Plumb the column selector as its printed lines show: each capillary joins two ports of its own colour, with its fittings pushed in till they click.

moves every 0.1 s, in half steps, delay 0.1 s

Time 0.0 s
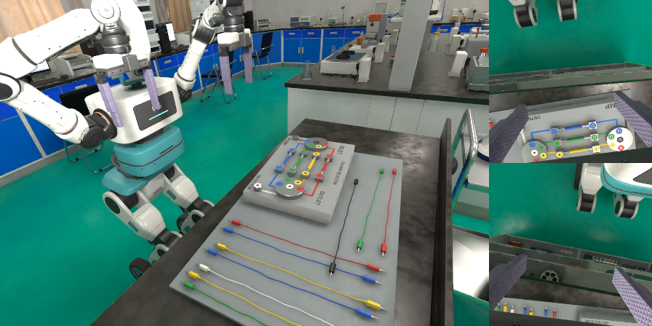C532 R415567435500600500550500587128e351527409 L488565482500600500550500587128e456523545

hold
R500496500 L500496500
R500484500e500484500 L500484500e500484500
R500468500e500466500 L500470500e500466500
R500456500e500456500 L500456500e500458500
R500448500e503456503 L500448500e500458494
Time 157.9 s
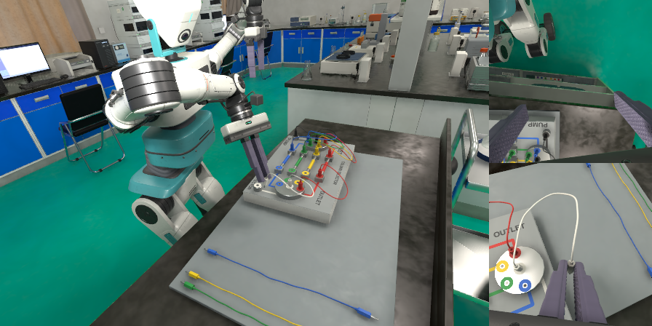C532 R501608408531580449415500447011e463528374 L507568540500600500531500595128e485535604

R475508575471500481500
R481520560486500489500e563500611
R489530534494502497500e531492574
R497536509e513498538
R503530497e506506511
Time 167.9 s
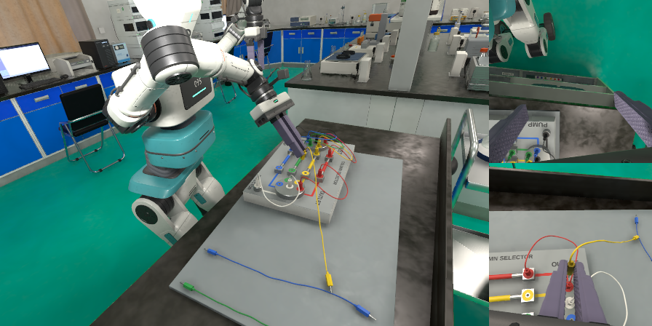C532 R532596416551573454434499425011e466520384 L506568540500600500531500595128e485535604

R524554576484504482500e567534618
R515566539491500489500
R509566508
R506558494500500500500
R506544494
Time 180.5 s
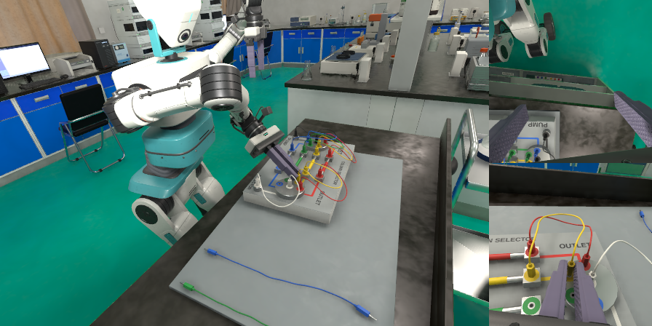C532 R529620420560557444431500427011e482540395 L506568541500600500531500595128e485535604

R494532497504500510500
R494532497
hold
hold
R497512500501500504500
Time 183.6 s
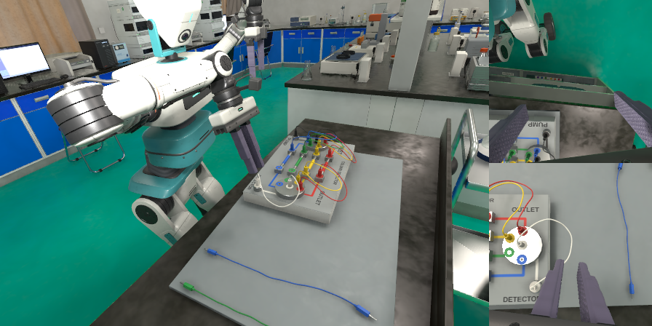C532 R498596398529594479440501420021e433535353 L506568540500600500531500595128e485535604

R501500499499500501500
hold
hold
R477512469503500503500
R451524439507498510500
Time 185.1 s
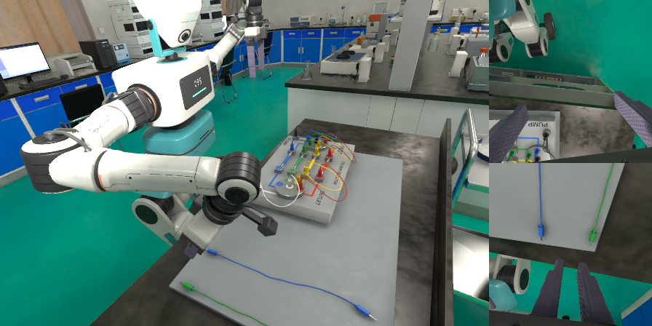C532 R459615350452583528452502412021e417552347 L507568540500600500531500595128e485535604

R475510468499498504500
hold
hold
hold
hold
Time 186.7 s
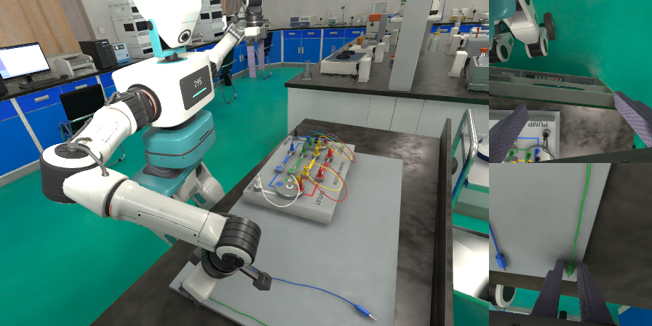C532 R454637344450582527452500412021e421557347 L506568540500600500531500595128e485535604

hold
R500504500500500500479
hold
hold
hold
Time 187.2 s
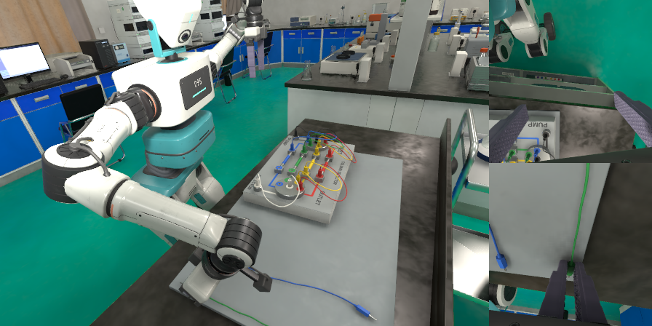C532 R455637344449582528451500413011e421557347 L506568541500600500531500595128e485535604

hold
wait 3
R520482508
R541458518500500497500e524478504
R567438528496500493500
R586430535493500487500
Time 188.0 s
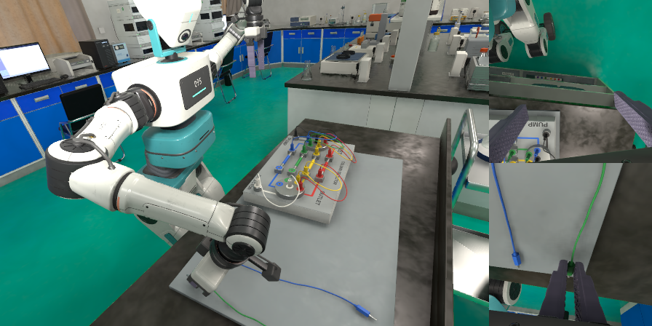C532 R461631347451583528451500413011e423555347 L507568540500600500531500595128e485535604

R600432541487498479500
R607436545484500471500
R610440545481500462500
R611442543478500457500
R610442542478500457500
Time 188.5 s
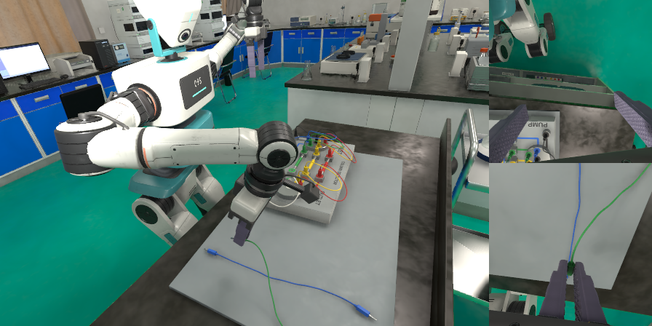C532 R489613358474596514452500412011e431547349 L507568540500600500531500595128e485535604

R608442546478500457500e516464512
R604446556478500457500
R596450570477500458500
R578462589477500458500
R557474608478498457500
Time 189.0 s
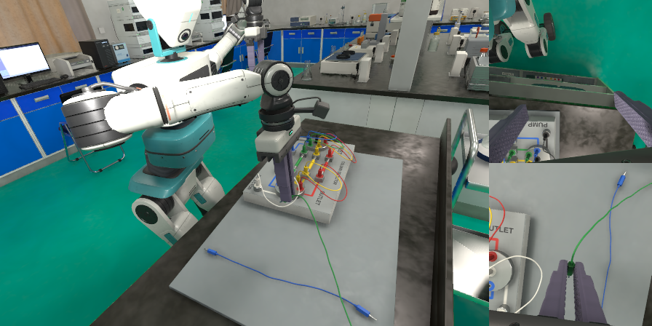C532 R517599375514599491452499412011e436538353 L506568540500600500531500595128e485535604

R532484620478498457500e526468522
R515494626479500458500
R508500627479500458500
R508502627479500461500
R507504626479500461500e609464603
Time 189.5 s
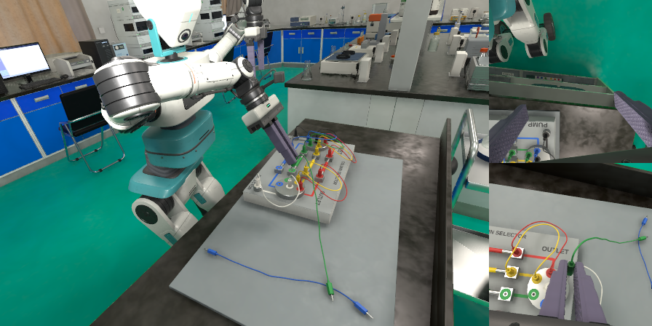C532 R523596408551581472453499412011e448529362 L506568540500600500531500595128e485535604

R507508626481500462500e616474631
R509528612485500469500e609500635
R510550590490500479500e590528623
R509566551496500487500e561542578
R509570514e535544536
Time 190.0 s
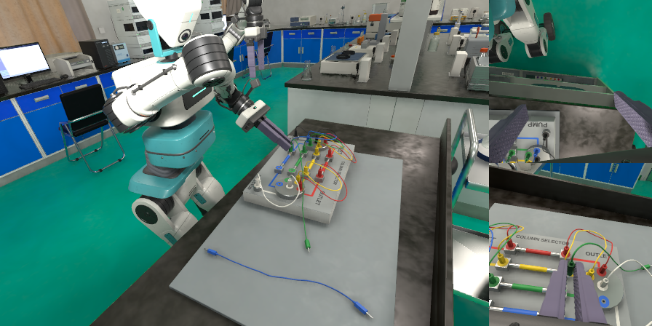C532 R526604437571559461452500412011e477527395 L507568541500600500531500595128e485535604

R507558496
R504544496
R501524499
hold
hold
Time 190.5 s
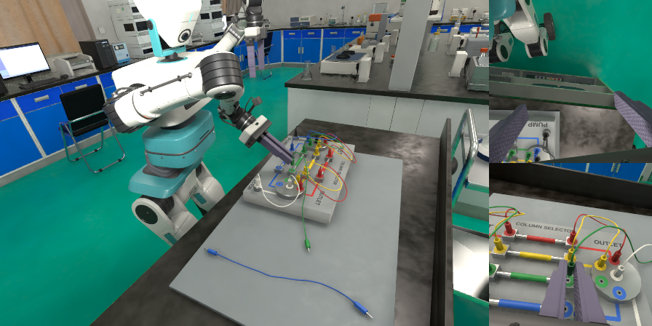C532 R527615437572558462453500412011e482535400 L507568540500600500531500595128e485535604

hold
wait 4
R499508501
R499516501
R500514500
R500510500
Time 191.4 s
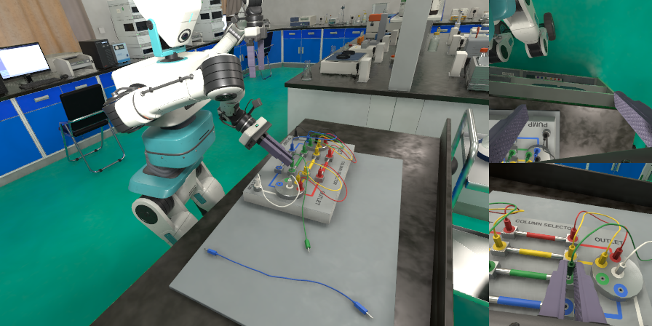C532 R527618437571558461452500412011e483536400 L507568540500600500531500595128e485535604

R500508500
R500508500
R500512500
R500518500
R499522499500500503500
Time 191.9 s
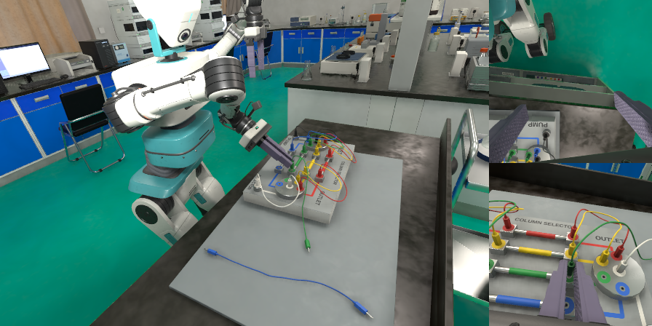C532 R527619437572558461452500412011e484538401 L506568541500600500531500595128e485535604

R497524500500500506500
R496528499503498508500
R494532497503498511500
R494526497
hold
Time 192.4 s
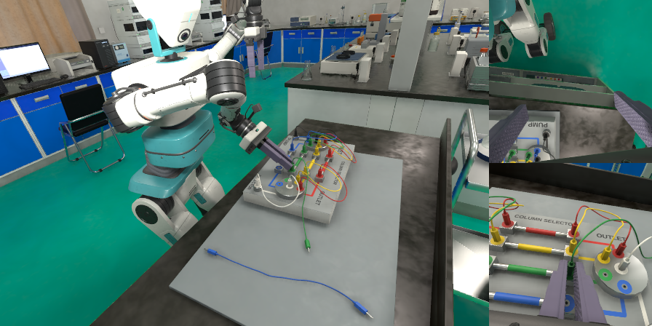C532 R527621437572557461453500412011e484540401 L506568541500600500531500595128e485535604

hold
R497514500503500506500
R500504500503500503510
R500500500501500501500
Re499492501
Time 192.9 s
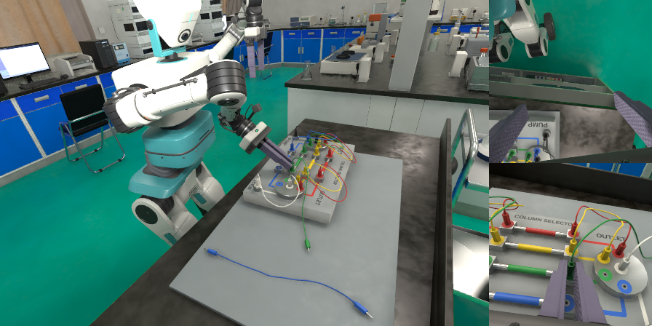C532 R527621437572557461453500412011e484540401 L507568540500600500531500595128e485535604

hold
hold
hold
hold
hold
R482478510
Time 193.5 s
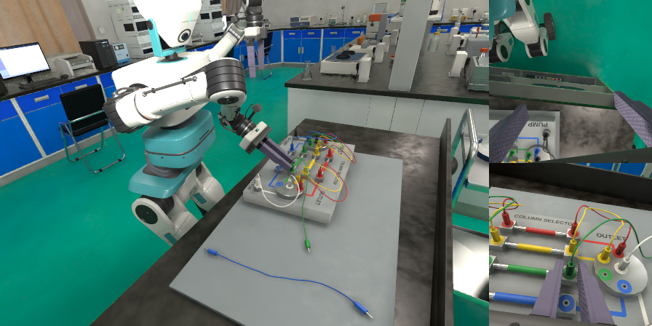C532 R527621437572558461453500412021e484539402 L507568540500600500531500595128e485535604

R465452519501500501500
R463424515506494511500
R473408502509488522500e441424426
R484420482515476539500e406430387
R494442469518466553500
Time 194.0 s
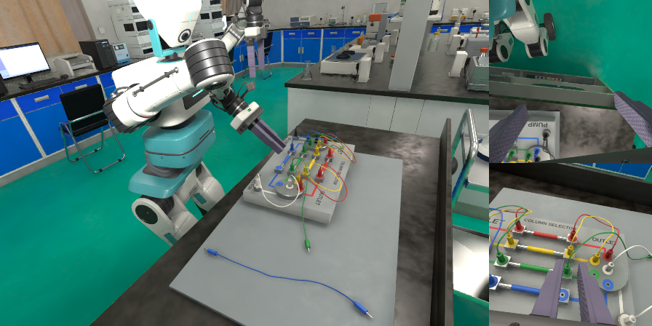C532 R520604439567568469459499409021e477528395 L507568541500600500531500595128e485535604

R501460459518458556500
R505474452514454555500
R506486448508452555500
R507492443502450558500
R506496442497448561500
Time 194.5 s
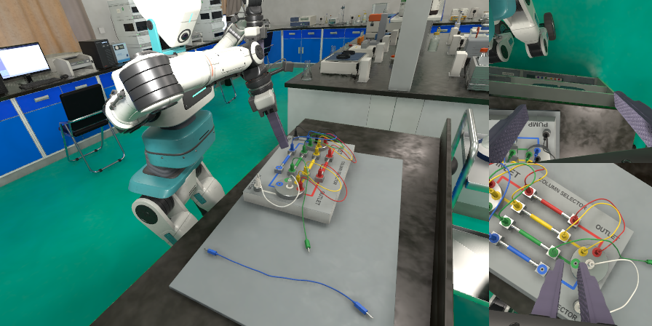C532 R520595426528596499498499400021e456529367 L506568540500600500531500595128e485535604

R505500441491446561500e556506546
R507502440484446557500e568500568
R507502440478448554500e574502585
R506504436474446550500e564494592
R509508428471440542500e550496581
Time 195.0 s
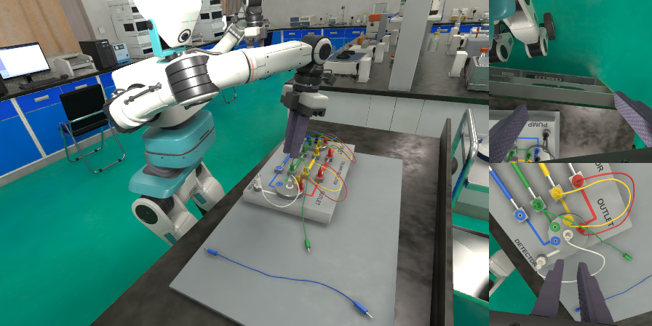C532 R522595410475596488546501411021e471532381 L507568540500600500531500595128e485535604

R510514421476432524500e519498535
R510524415486426509500
R511532414494422500500
R513542418499422499500
R511554422499426499500
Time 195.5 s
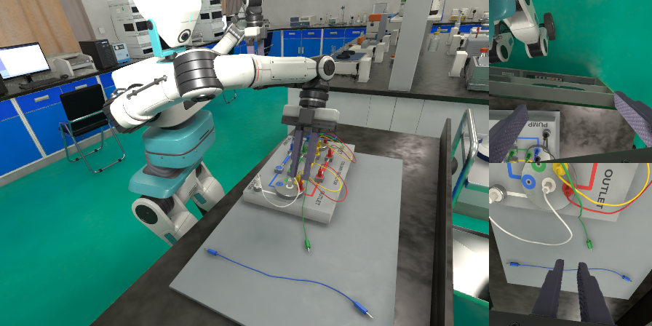C532 R524601389481588457591500459021e473531384 L506568540500600500531500595128e485535604

R509564425500436500500
R507562435500456500500
R507554446500478500500
R505534469
R501514487
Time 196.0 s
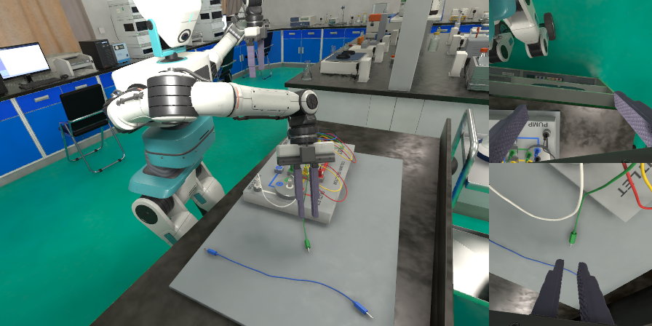C532 R527617371500588453600500500021e463536369 L507568540500600500531500595128e485535604

hold
hold
R500532500500504500500
R500564500500508500500
R499570501500508500500
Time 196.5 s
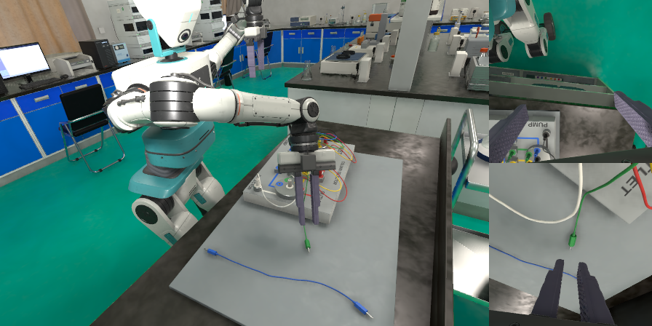C532 R527622370499588453600500498021e463538369 L506568541500600500531500595128e485535604

R499556501500506500500
R500542500
R500532500
R500522500
R500516500
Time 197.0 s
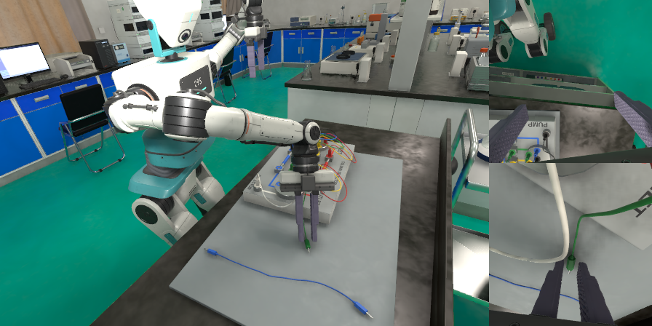C532 R527635370497588453600501494021e467546370 L507568540500600500531500595128e485535604

R501514501
R501512501
R500506500
hold
hold
R500504500500500500479
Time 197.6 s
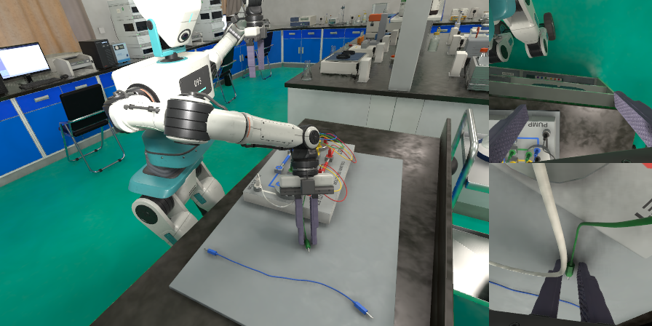C532 R527637371497588453600500495021e468548370 L506568541500600500531500595128e485535604

hold
hold
hold
hold
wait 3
R499474501e494478500
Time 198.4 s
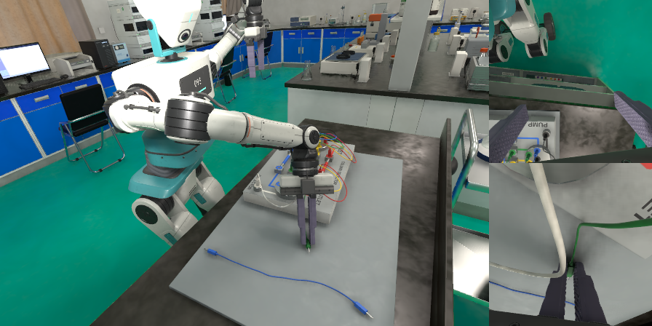C532 R527637371497588453600500495011e468548371 L506568541500600500531500595128e485535604

R496446504503506500500
R497430511507530498500
R496432518514556497500
R498442523520570494500
R498454520522572491500
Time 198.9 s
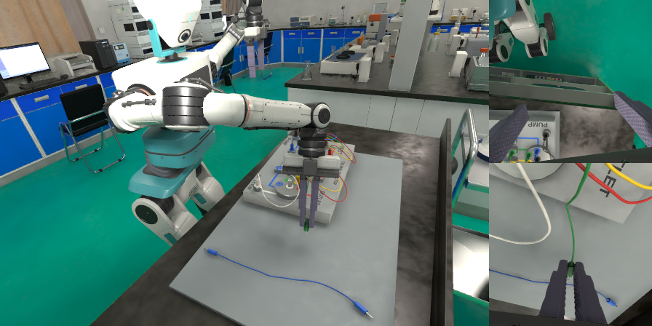C532 R526623374487592462594499467011e467542372 L507568541500600500531500595128e485535604

R496460518521572487500
R498460520521572481500
R498460520519570477500
R498460520518570476500
R496462524514572474500e448478467
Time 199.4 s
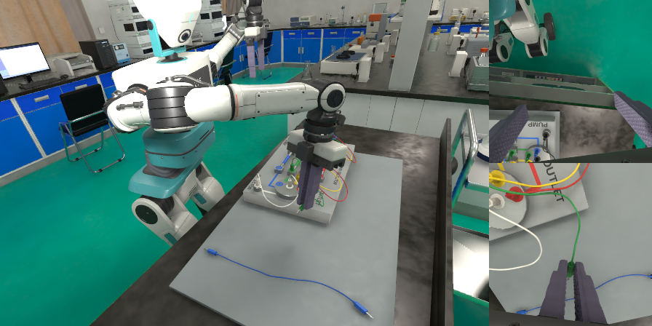C532 R525611379487599492552499415011e463540368 L507568540500600500531500595128e485535604

R496464527509572473500
R496466530505572472500
R498468531501572470500
R496472535498572470500
R495476537495572470500
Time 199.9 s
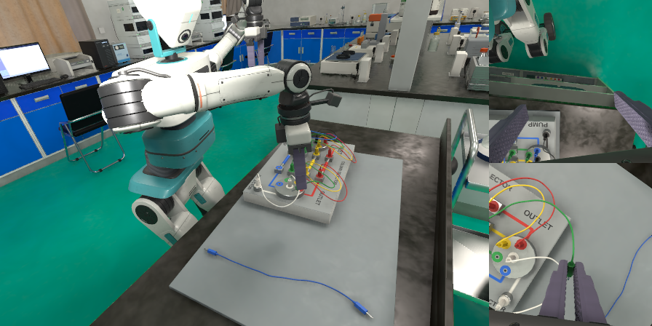C532 R525602387513599497486499401011e448534360 L506568540500600500531500595128e485535604

R495480540491570472500
R495482548485568472500e516450532
R493484565475552465500
R490486582464534457500
R488496594458518451500
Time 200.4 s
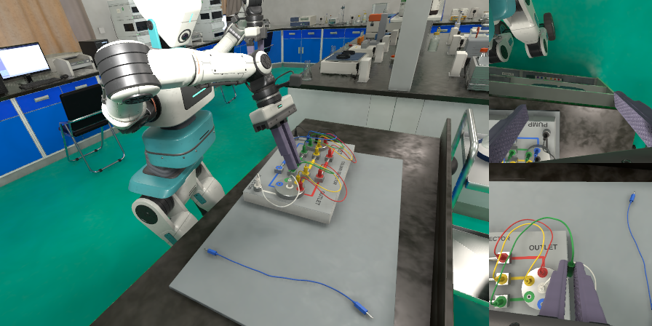C532 R523597401535588469435499424011e449523365 L507568540500600500531500595128e485535604

R489508598458506451500e607470639
R492530589461502454500e617508658
R496550574467500460500
R501562540478500474500
R504566510491500489500
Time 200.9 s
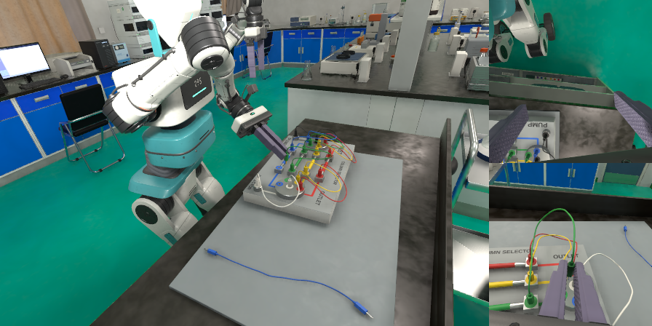C532 R521604424563551441432500427011e476519403 L507568541500600500531500595128e485535604

R506560494497500497500
R506546494e518538504
R504524499e510524493
hold
hold
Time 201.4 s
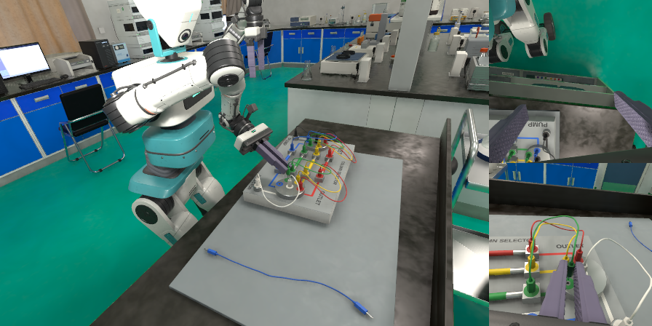C532 R522615423564547439432500427011e484531411 L507568540500600500531500595128e485535604

hold
hold
hold
R500502500
R499508499
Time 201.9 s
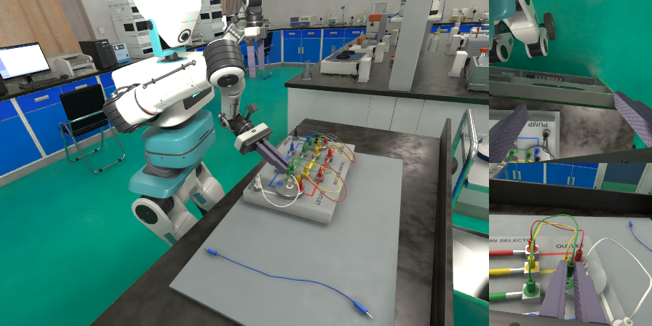C532 R522615423564547440432500427011e484531410 L506568540500600500531500595128e485535604

R499514499
R500514500
R500510500
R500508500
R500508500501500501500
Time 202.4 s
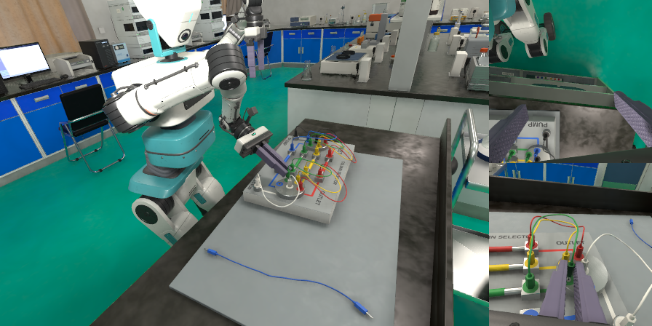C532 R522618423564547439431500427011e485534411 L506568541500600500531500595128e485535604

R499512499
R499516499
R499520499
R499522499503500506500
R499528499
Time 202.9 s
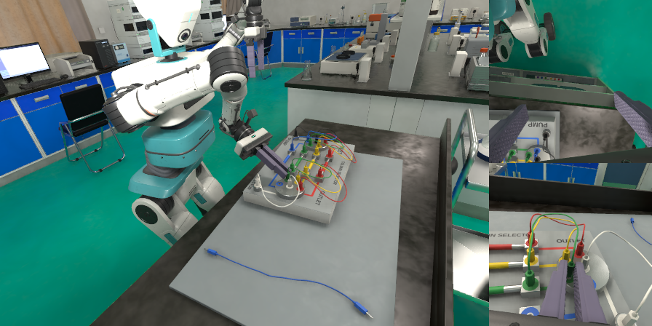C532 R522620423565546439431500427011e485535412 L506568541500600500531500595128e485535604

R496530499506500508500
hold
R496522499
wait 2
R499512499503500506500
R499502499501500501510
R500500500
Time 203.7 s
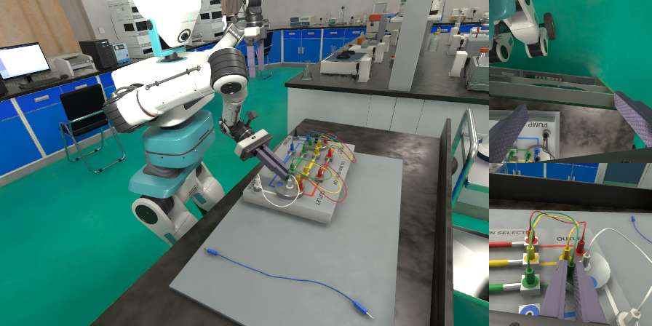C532 R522621423564547440432500427011e486536412 L506568541500600500531500595128e485535604

hold
hold
hold
hold
R485478513
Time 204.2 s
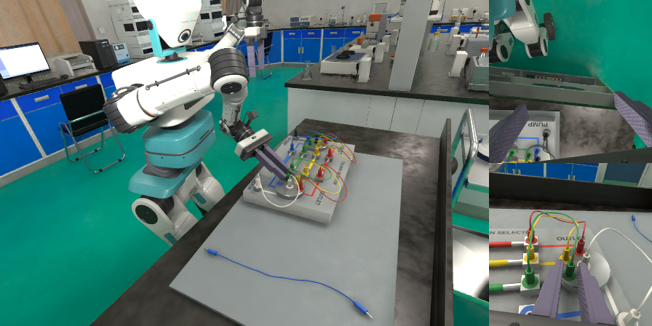C532 R522621423564548440431500427021e485536411 L507568540500600500531500595128e485535604

R471452525
R465424525501500504500e477446495
R465406511507498510500e453410471
R460410481520496525500e408380417
R451428456533494538500e365388364
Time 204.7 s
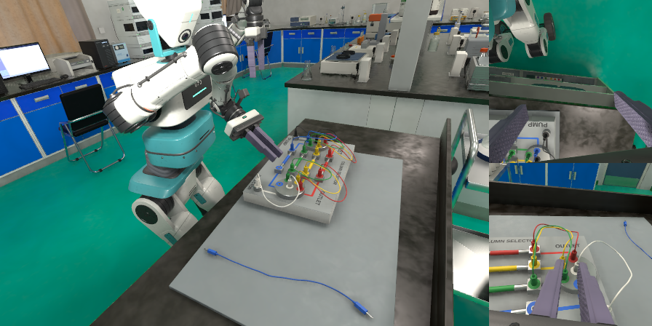C532 R514603427562554443433500426021e480524409 L507568541500600500531500595128e485535604

R448456444539492543500e354446334
R448480442538492545500e368510337
R446498435539492549500e376554352
R443506426541490553500
R439516422543490556500
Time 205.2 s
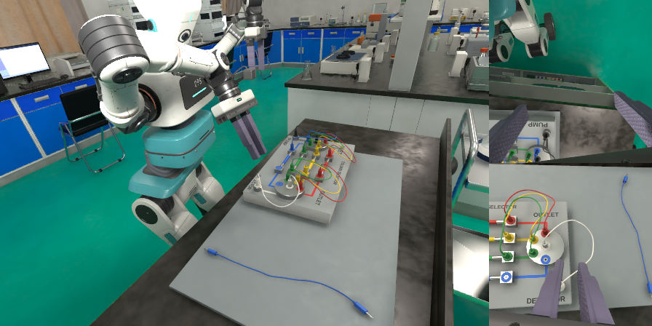C532 R499595411533590473439500421021e444515369 L507568541500600500531500595128e485535604

R438524423542490557500
R439530425539488560500
R439536425538488562500
R441542426538488562500
R442546428535488562500e535534498
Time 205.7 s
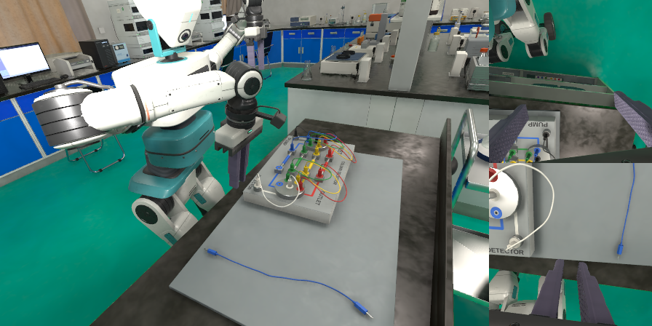C532 R483603390480597513447501415021e427535351 L506568541500600500531500595128e485535604

R442548428531490557500e544528503
R442548428525490549500
R446542435518492534500
R457536444506496517500
R470524462
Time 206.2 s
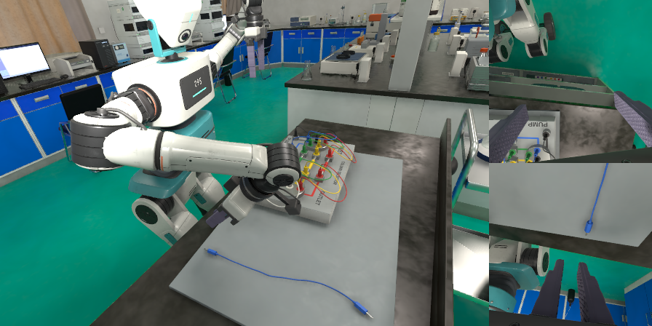C532 R468615372441573533453502412021e435545351 L507568540500600500531500595128e485535604

R486510483
R499502496497498500500
hold
hold
R500500500500500500500
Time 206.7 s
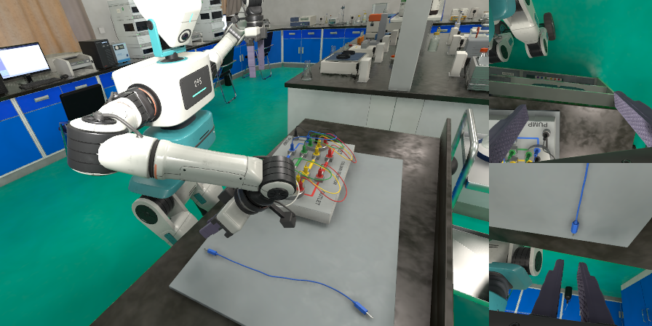C532 R465617368440573531454500411021e434547350 L507568540500600500531500595128e485535604

R500506500
R500532500
R500560500500502500500
R501570499
R503564500
R501552501
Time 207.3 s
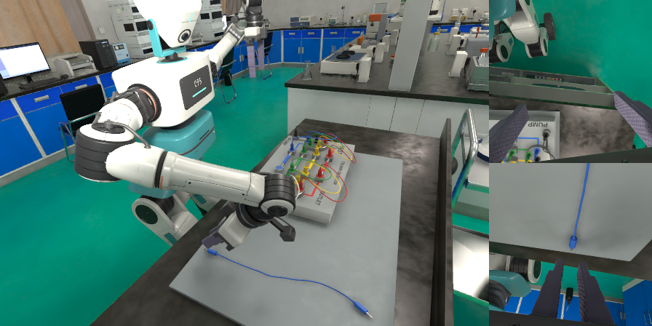C532 R465627368440573532453500412021e436551350 L507568540500600500531500595128e485535604

R500540500
R500526500
R500516500
hold
R500504500
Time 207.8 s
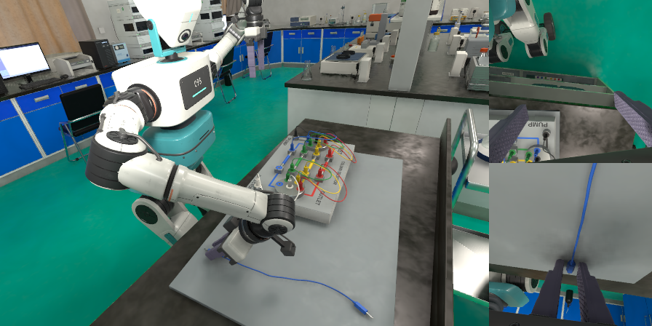C532 R465637368440573532453500412021e438555351 L507568540500600500531500595128e485535604

R500504500499500499479
hold
hold
hold
hold
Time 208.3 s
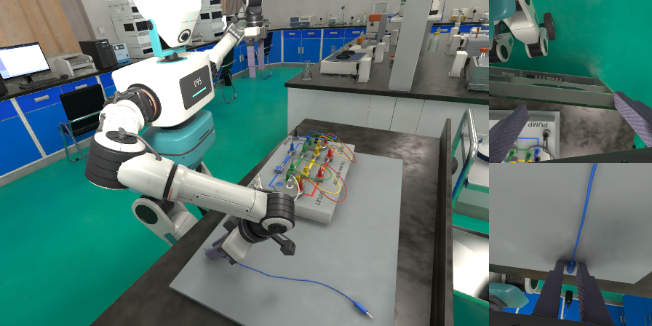C532 R466637368440573532453500412011e438555351 L506568541500600500531500595128e485535604

hold
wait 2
R515478495
R535452492e523476511
R561430489497500494500
R580422486494500489500
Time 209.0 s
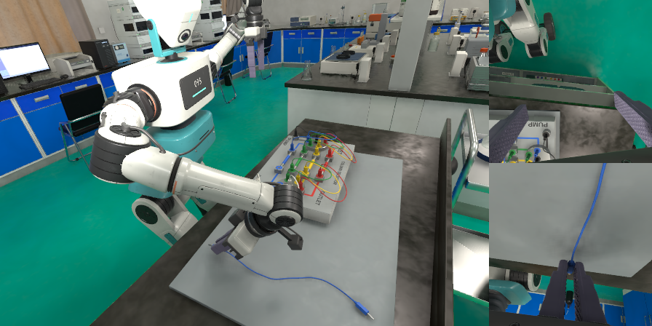C532 R471630367441574532453500412011e441553352 L506568540500600500531500595128e485535604

R593420481488500478500
R600422480482500466500
R603422480479500461500
R603424485477500458500
R601430511475500457500
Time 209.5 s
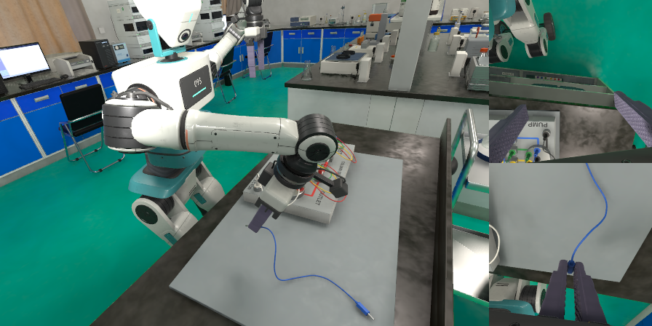C532 R497608362464591520453500412011e447542356 L506568540500600500531500595128e485535604

R590436542475500457500e489450512
R561456578477500458500e472454503
R532478603479500458500e460464495
R512492617481500459500
R504498623481500459500
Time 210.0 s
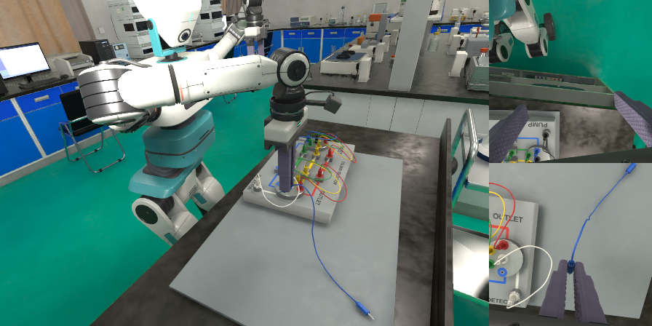C532 R515596380503600497453499412011e442530358 L506568540500600500531500595128e485535604

R499500624481500459500
R498500626481500459500
R498502626479500461500e546444559
R499502624479500461500e568436588
R499504624479500461500e584442614
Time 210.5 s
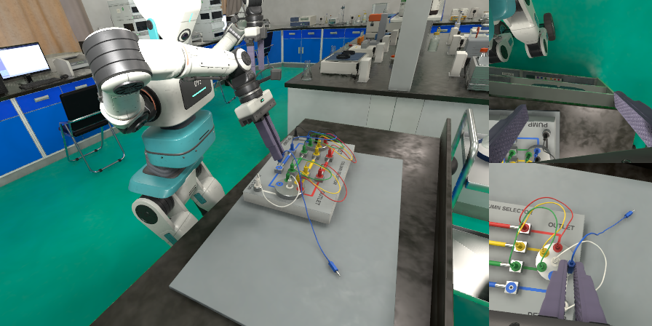C532 R515596414540589477453499412011e445519366 L506568540500600500531500595128e485535604

R501508623481500462500e593454643
R503530606485500469500e592480650
R506552586490500476500
R508566549496500487500
R507570515500500494500
